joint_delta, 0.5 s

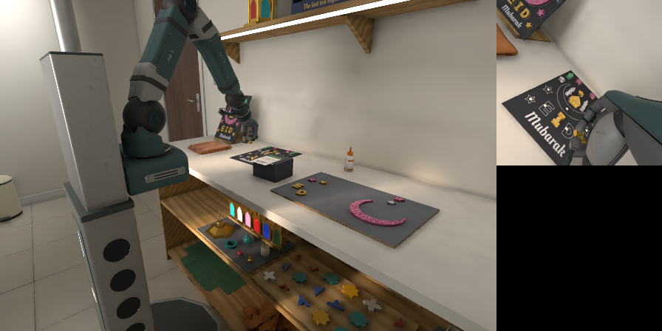R joints -11 22 125 -3 2, 548 110 96, -1 2 -100, 99 16 0, 5, tips 17 30 107, 19 55 108, 7 44 64. Torso joints 615. Base. Camera -206 -765 379, 61 72 -32, 76 -65 -2

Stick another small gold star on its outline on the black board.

R397658357483498496t500502499i500496498m500500500 B500500500
